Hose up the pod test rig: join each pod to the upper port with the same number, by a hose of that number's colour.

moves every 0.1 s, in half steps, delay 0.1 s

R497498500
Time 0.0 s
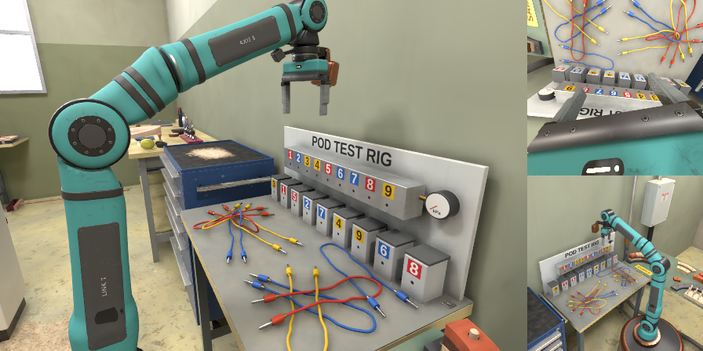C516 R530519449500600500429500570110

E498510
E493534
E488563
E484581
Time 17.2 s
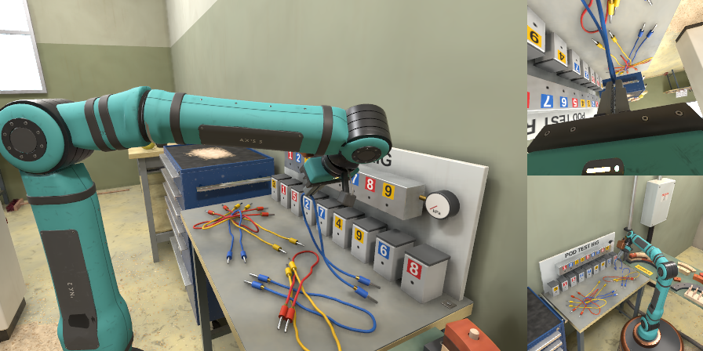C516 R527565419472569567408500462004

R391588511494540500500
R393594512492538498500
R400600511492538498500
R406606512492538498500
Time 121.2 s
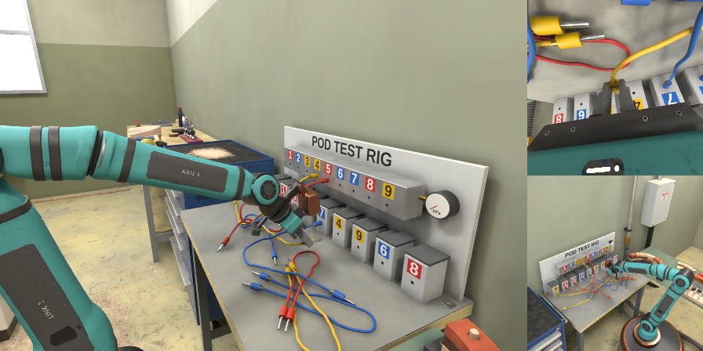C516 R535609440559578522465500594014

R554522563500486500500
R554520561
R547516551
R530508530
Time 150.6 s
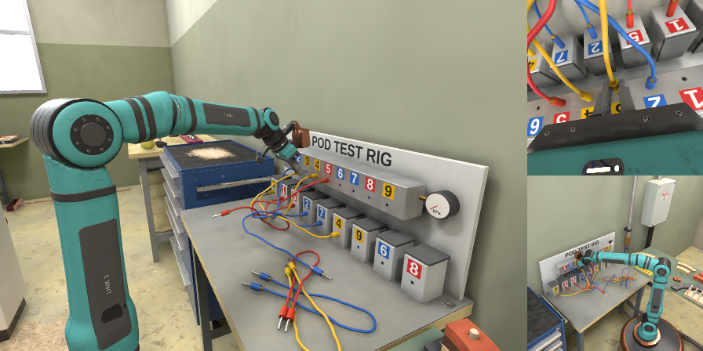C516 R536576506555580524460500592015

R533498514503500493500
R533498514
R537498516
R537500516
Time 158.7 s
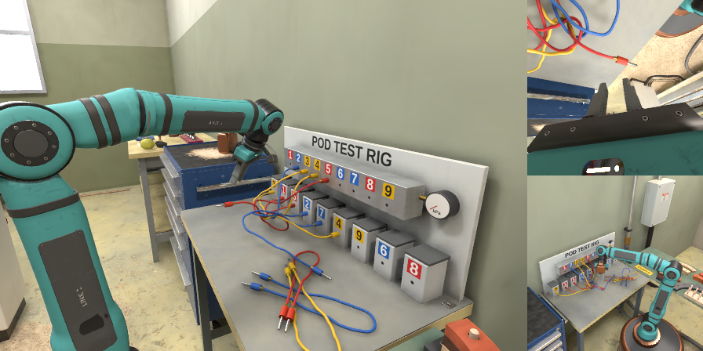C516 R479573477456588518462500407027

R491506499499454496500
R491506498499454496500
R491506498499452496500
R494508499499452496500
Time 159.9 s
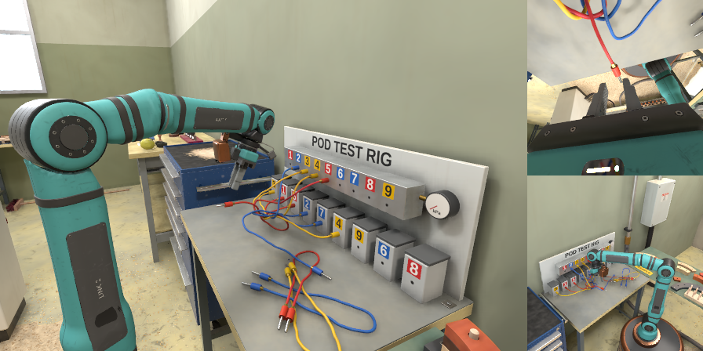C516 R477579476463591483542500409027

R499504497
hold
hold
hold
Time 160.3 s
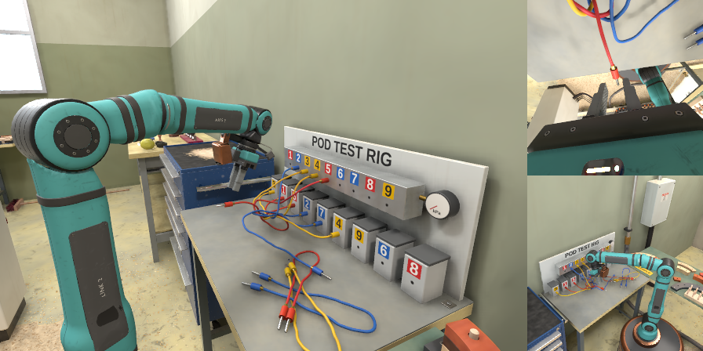C516 R477580476465591479551500414027

R489518491499508506500
R479538485495514513500
R475552483493516517500
R482550488491514516500
R488542492493508514500
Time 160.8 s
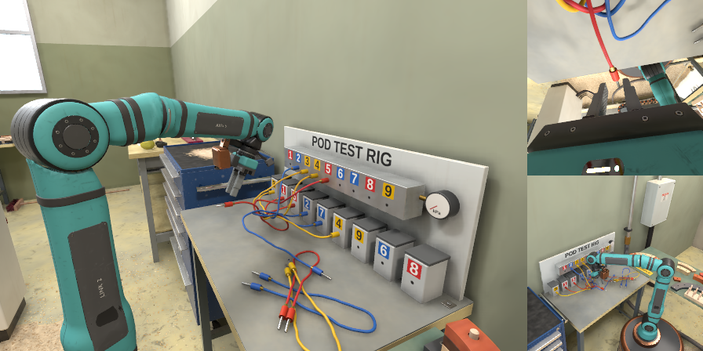C516 R475585475459589479546500411027

R493534496494504513500
R495528497496502509500
R496522498497500507500
hold
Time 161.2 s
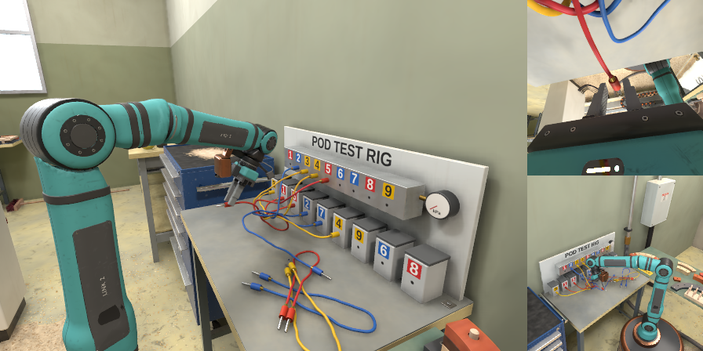C516 R473591474452585477543500410027

hold
R499500497
R499498497500500500473
hold
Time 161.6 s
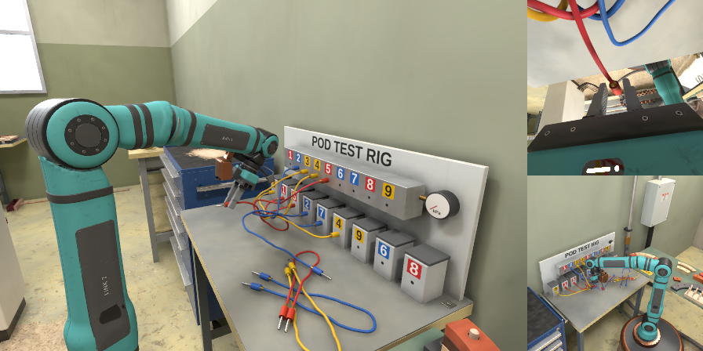C516 R473593474450583476543500410027

hold
hold
hold
hold
R497486507500516500500
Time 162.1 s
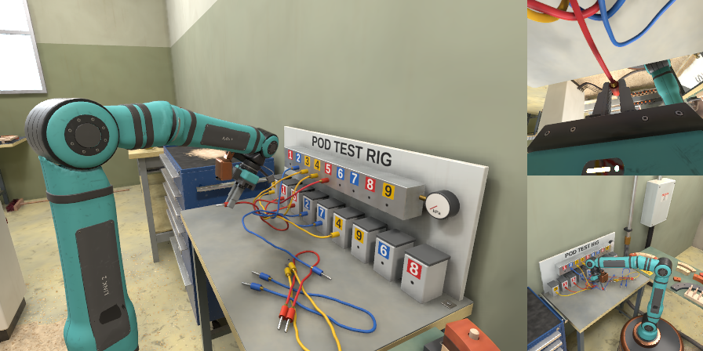C516 R473593474450583476543500410015

R493474514500532500500
R490464522501544498500
R489462523503548499500
R490460526503548499500
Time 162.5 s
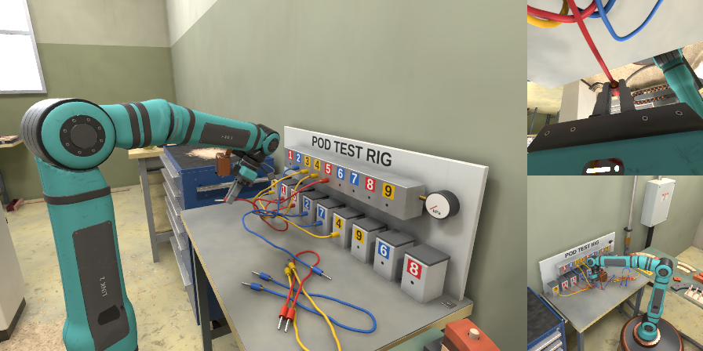C516 R472590476447584485527500404015

R490462526502548499500
R491462527500548498500
R491462527500548498500
R491464530500548500500
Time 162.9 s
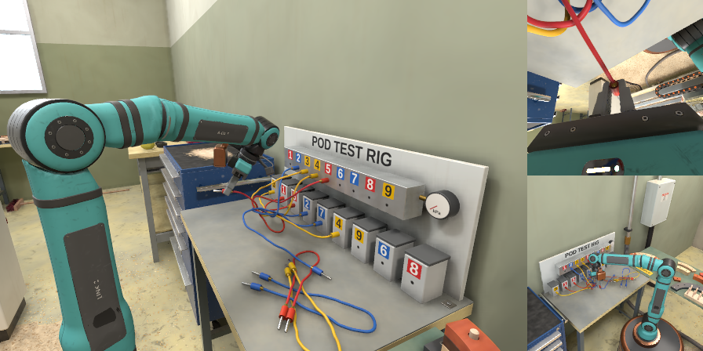C516 R471584481446584500499500400015

R491466532502548500500
R494468533502548500500
R494468534502548498500
R494470534501548498500
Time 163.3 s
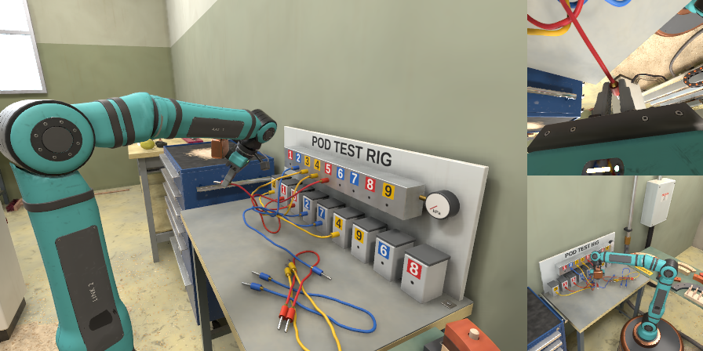C516 R470578487448584515472500404015

R495472537499548498500
R496474538499548498500
R499476538499550498500
R500478539501550497500
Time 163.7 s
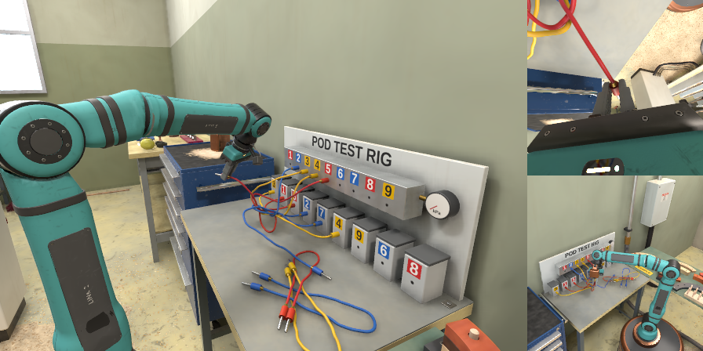C516 R469575492454585526450500414014

R503478539501550497500
R505480542500548497500
R508482541501548499500
R511484541501548499500
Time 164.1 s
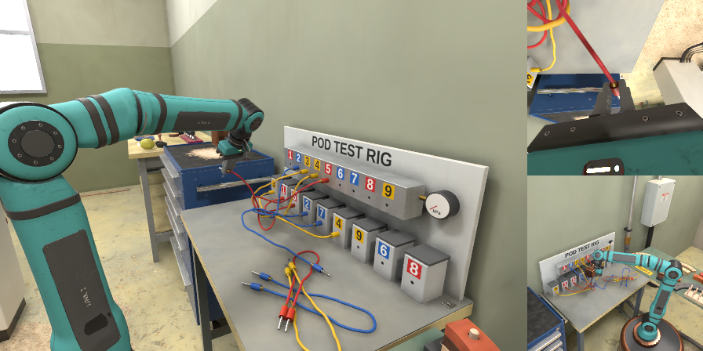C516 R470571500465585539425500434014

R514484540500548500500
R517486539498548499500
R522488537498548499500
R524488535499548497500
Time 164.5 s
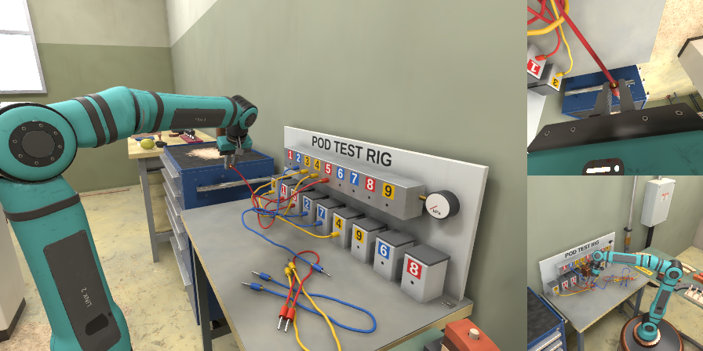C516 R472569507477586546410500457014

R527490534501548498500
R529490532501548498500
R531492531500548500500
R530494531498548500500
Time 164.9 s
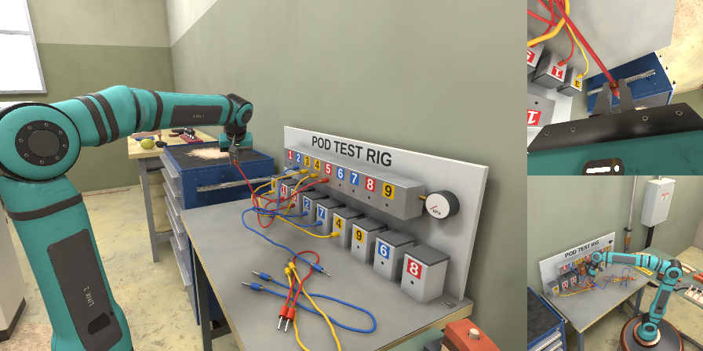C516 R477568513491586550401500483014

R531494528498546500500
R523496519500532498500
R510496508500518498500
R502496500
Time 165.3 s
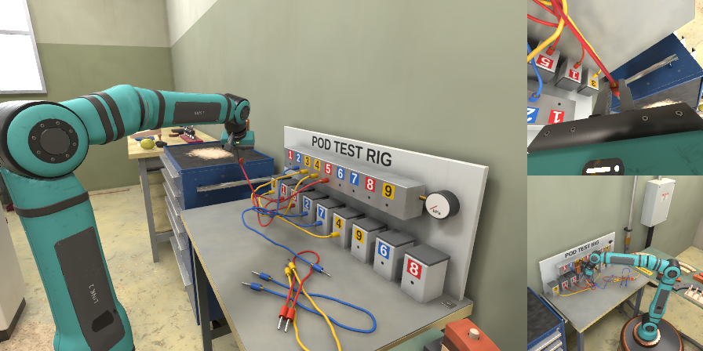C516 R482567518503586550400500507014

hold
hold
hold
R521502510500504500500
R542508523500512500500
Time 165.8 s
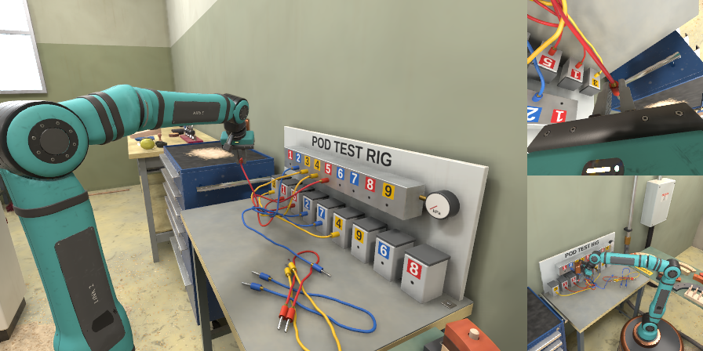C516 R482567518505586550400500508014

R555512529498524500500
R553512527498536500500
R545510522498544500500
R542508518498548500500
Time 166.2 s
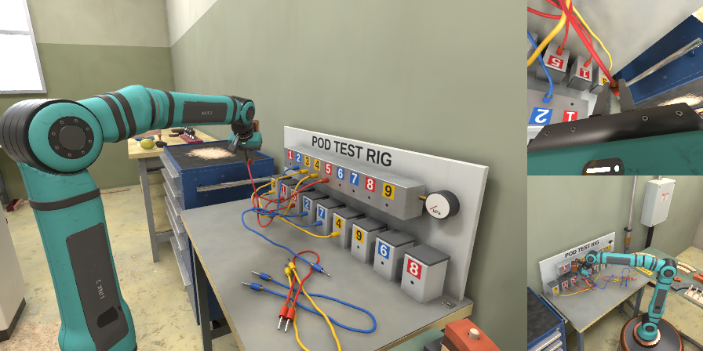C516 R490570522511587548403500522014

R540508516498548501500
R539508514498550501500
R538506512499550498500
R538508512497548499500
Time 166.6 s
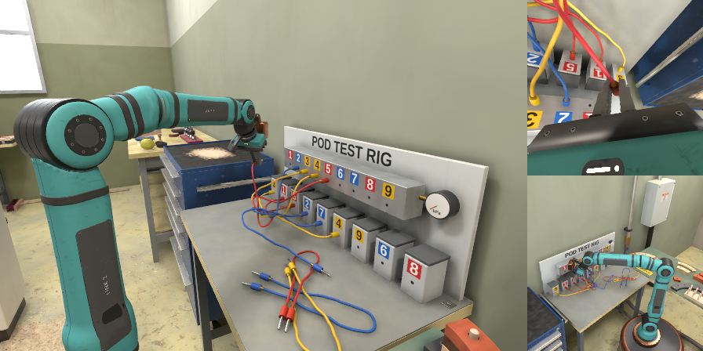C516 R497571525523588542413499549014

R538508512497548499500
R538506512498548501500
R540506511500550500500
R541508508499550501500
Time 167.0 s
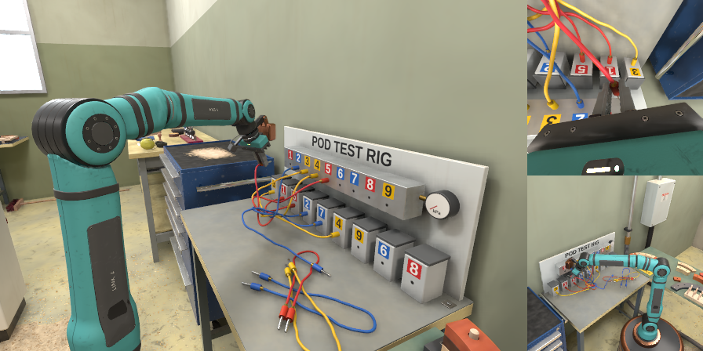C516 R503573527532588535427500568014

R543508510499548501500
R545510511499546502500
R547510513500536500500
R548510513500524500500
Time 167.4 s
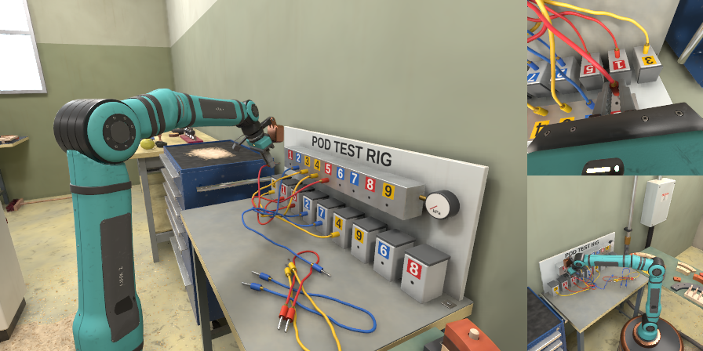C516 R511575530540589523451500587015

R536506510500512500500
R521502503500506500500
hold
hold
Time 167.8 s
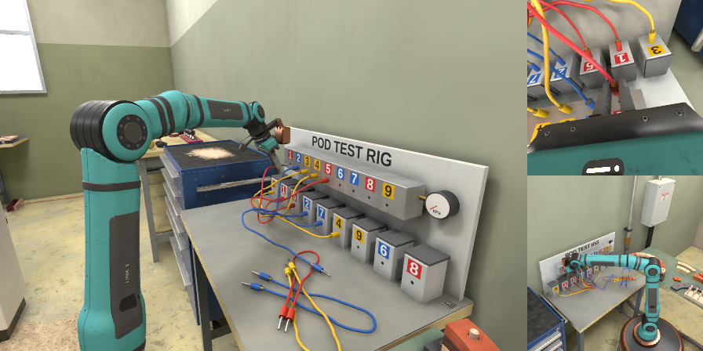C516 R517577531542589519459500591015

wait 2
R505498502501500498500
R511498505502500495500
R516498507
R519498506
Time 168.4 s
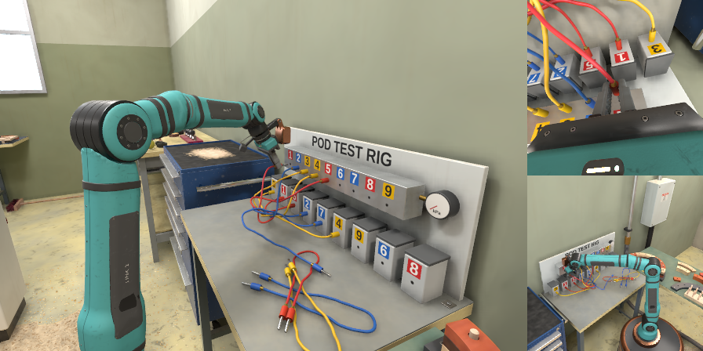C516 R517577532543588520459500591015

R523498508
R526500510501500498500
R528498511
R528498511502500496500
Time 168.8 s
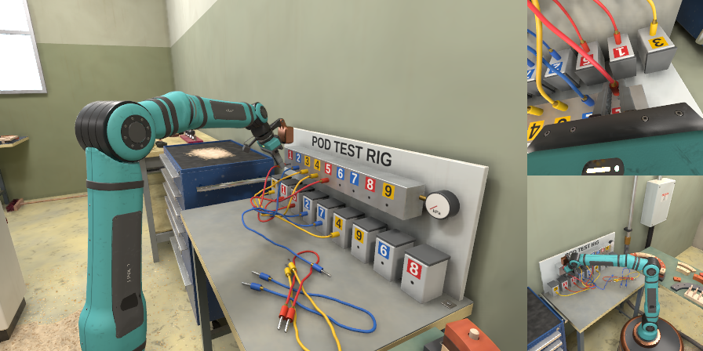C516 R521577533544587520459500591015

R532496512502502496500
R535498514502500495500
R535498514
R537498515505500494500
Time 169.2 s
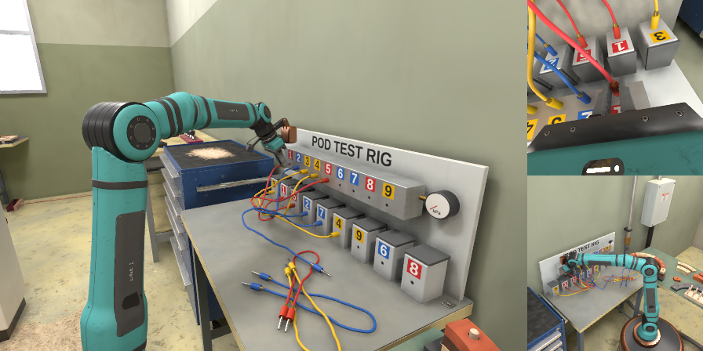C516 R524577535545587520459500591015

R535498514
R530498511
hold
R519498506
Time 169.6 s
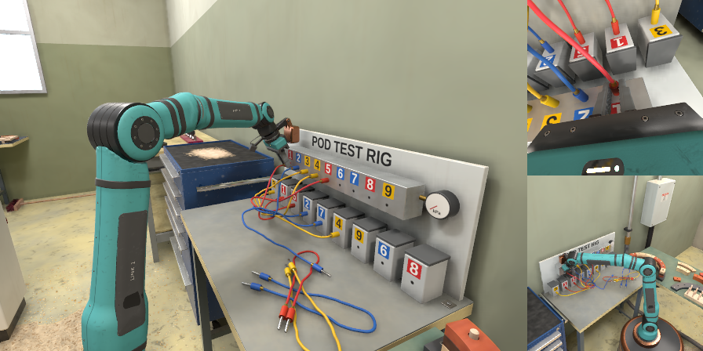C516 R527577536544587520459500591015

R512498503502500495500
R502496501501500498500
R499496497
R495496496500500500500
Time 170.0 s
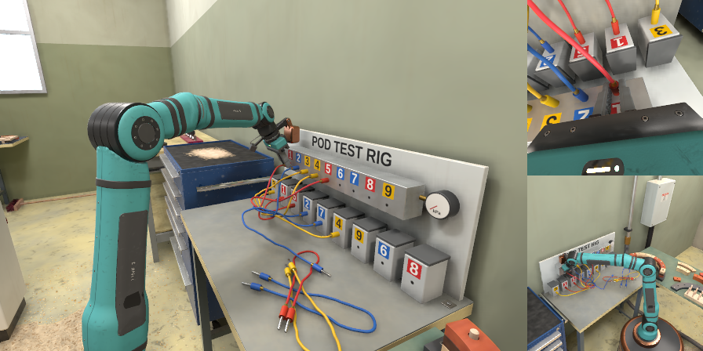C516 R527577536544588520459500591014

hold
hold
hold
R497496497500500500513
hold
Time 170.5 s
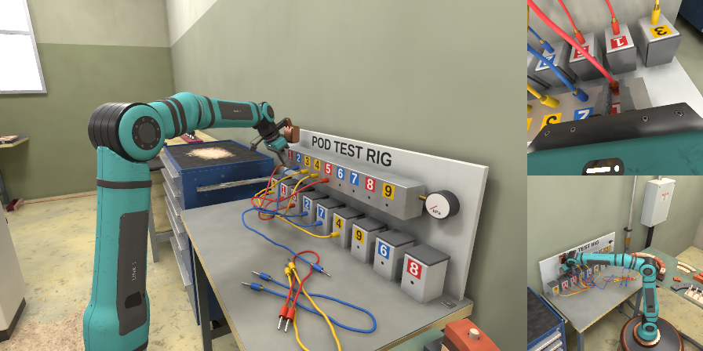C516 R527577536544588520459500591014

hold
hold
R498494495
R490474484
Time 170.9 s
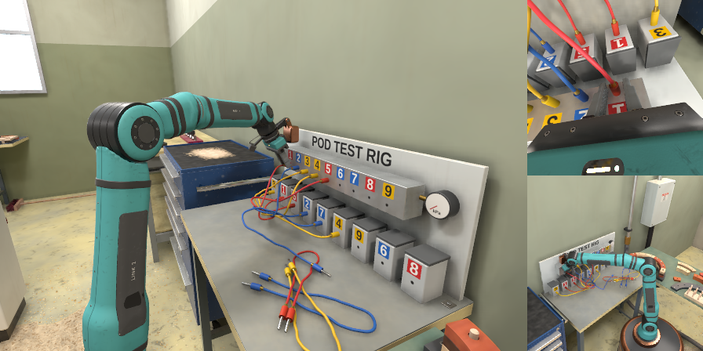C516 R526577536544588520459500591027

R480448467500502500500
R478430433501510498500
R482426402501522498500
R493438375502532496500
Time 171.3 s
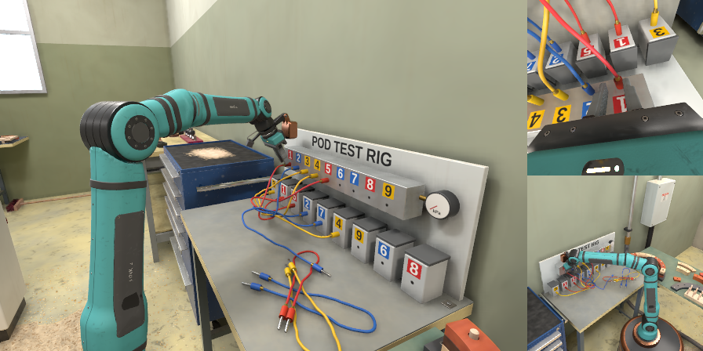C516 R524570532544588519460500592027

R502454363502540494500
R509474355502544494500
R512490352500546492500
R515502350500548492500
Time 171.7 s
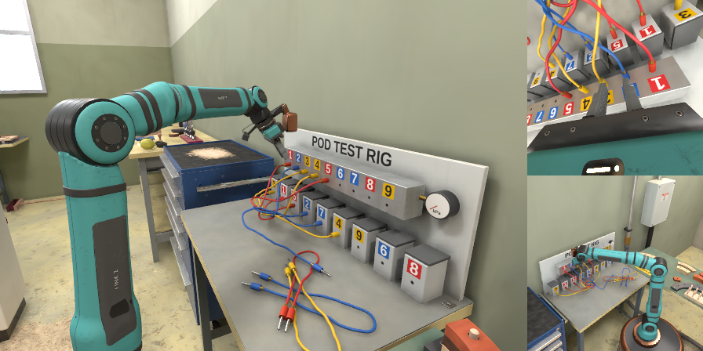C516 R523562510550586511480499598027

R515510353499548492500
R517518355499550492500
R516526358498550492500
R515532361497550492500
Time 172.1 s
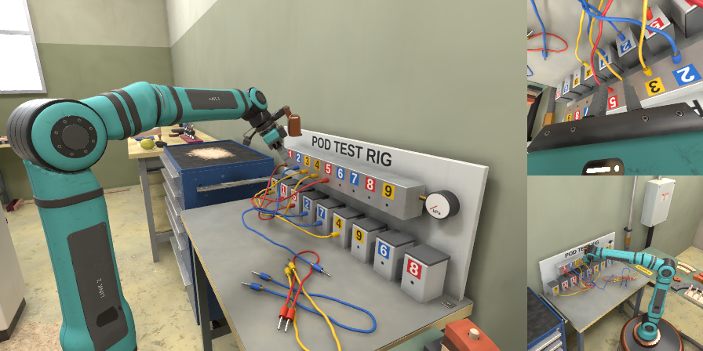C516 R526563486554584497507499600027

R515538363497550492500
R513544362496550493500
R515550365496550493500
R512558365495550493500
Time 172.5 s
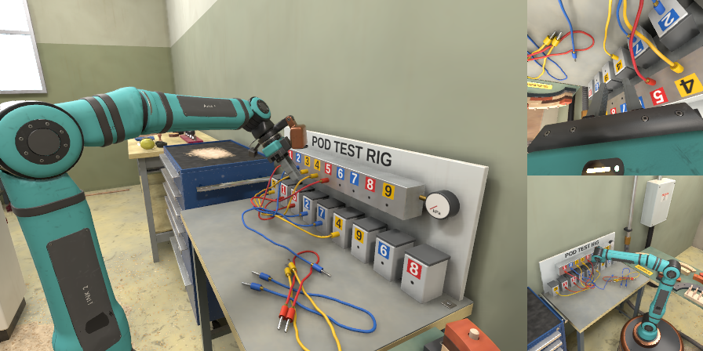C516 R529569463555581481534499594027

R512566367495548494500
R510574372494546494500
R509582379494542494500
R508586398495538496500
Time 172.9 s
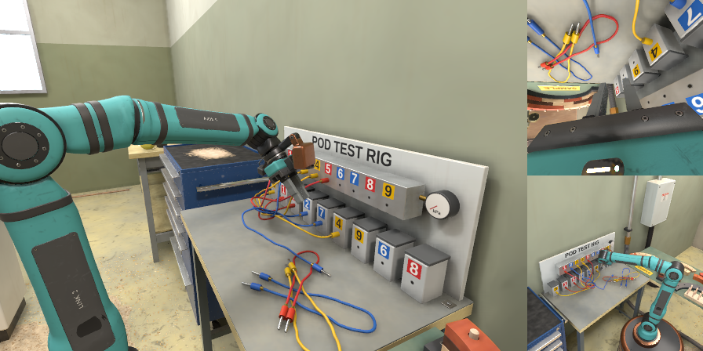C516 R531580441550579464559499581027

R505582421495530497500
R504558451496520498500
hold
hold
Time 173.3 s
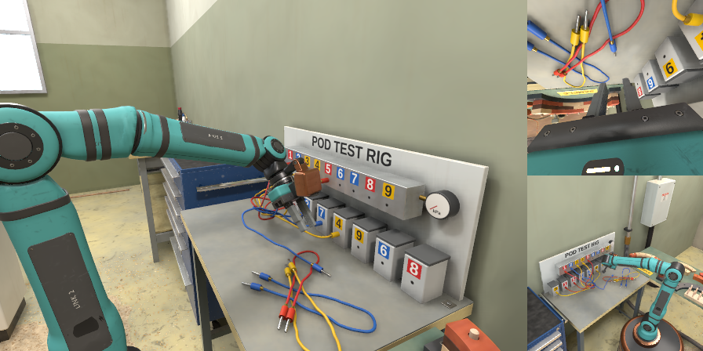C516 R532593427544577454573500569027

R499500499
hold
hold
R515524492503500503495
R532550483506500505500
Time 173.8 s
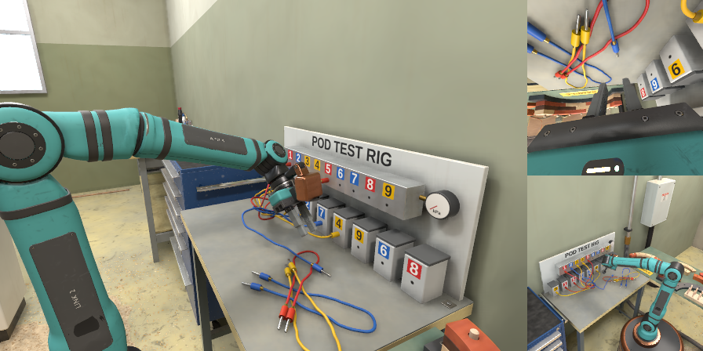C516 R532595426543577452574500568027

R540580480509498508500
R535592483509498508500
R521588489507498507500
R511576494507498507500
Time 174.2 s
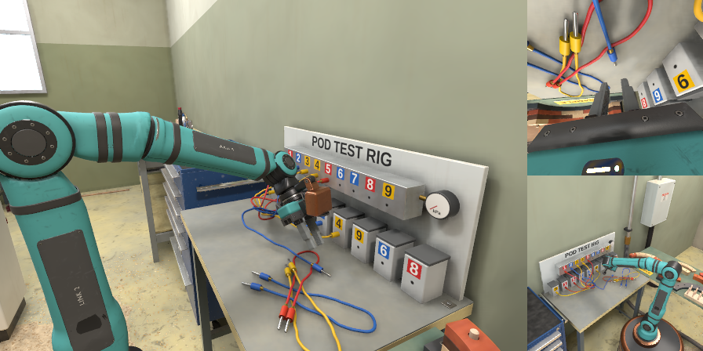C516 R537603424541579455573500568022

R503560497
R500548497506500503500
R497538500506500503500
R497528500
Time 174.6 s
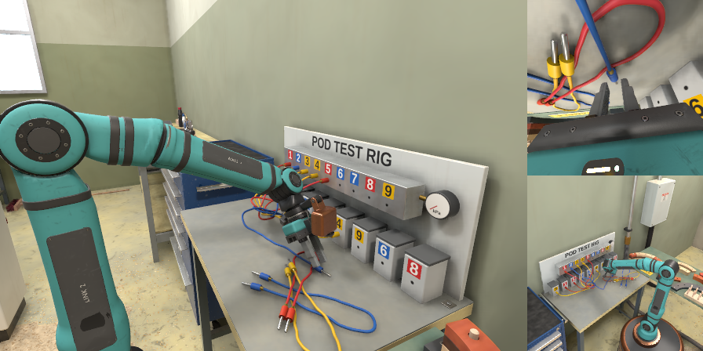C516 R540617423538583459573500569022

R493516504
R490506507
R490500507
hold
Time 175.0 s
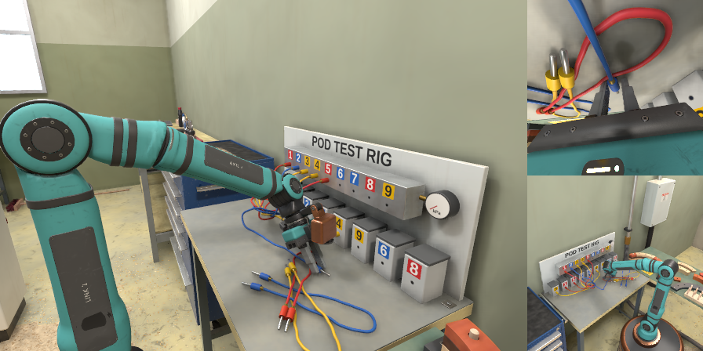C516 R539621423538584460573500568022

hold
R497498500500500500478
hold
hold
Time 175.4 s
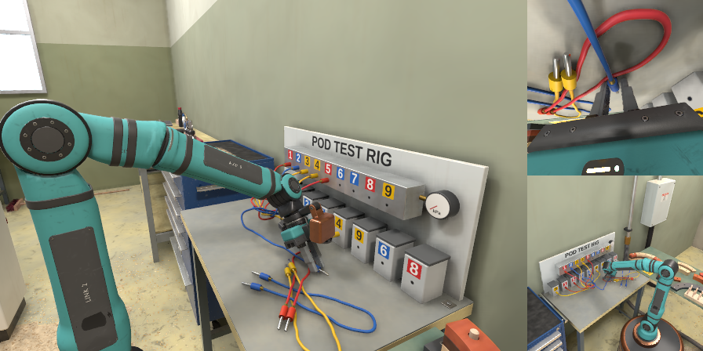C516 R538621424538584460573500568015

hold
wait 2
R500470500500496500500
R501440501500492500500
R502408504499480499500
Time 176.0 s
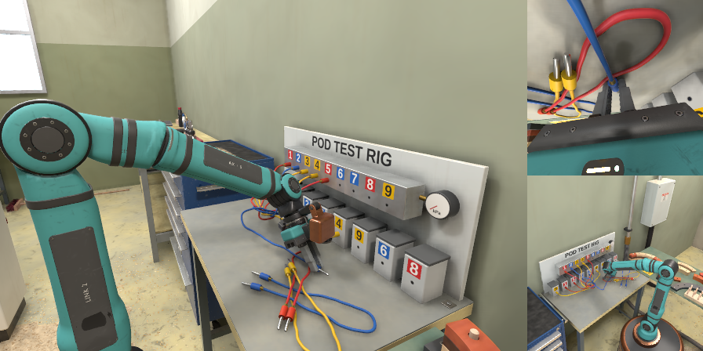C516 R538621424538584460573500569014

R503392506499468499500
R504390510497458497500
R506390510499454496500
R507398512499454496500
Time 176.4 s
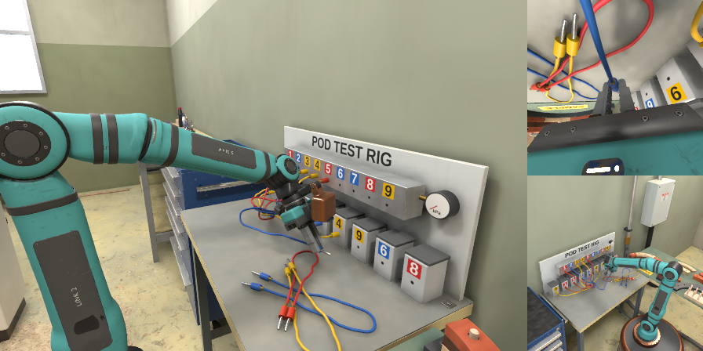C516 R539605425544583466561500579014

R506400513499454496500
R506406515500454496500
R506408517500452496500
R507410517498452494500
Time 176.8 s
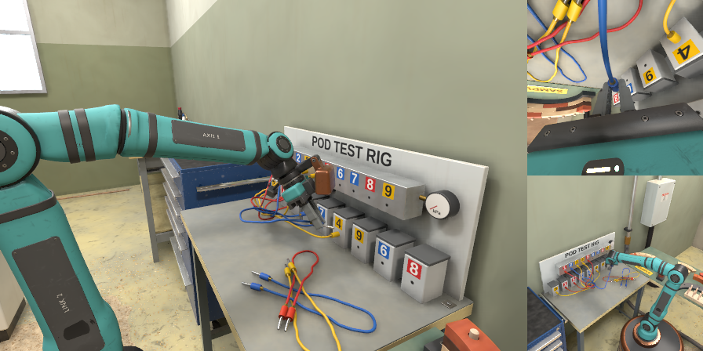C516 R540588428553582478538500592014

R506408519498452494500
R508410523501454496500
R509410527501454496500
R516418536502454496500
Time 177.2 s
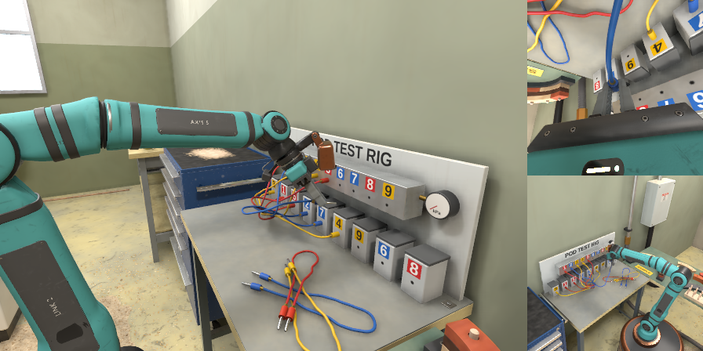C516 R542573431559581493511500599014

R524432545502452494500
R533474553502452496500
R542520554502454496500
R547558550501456496500
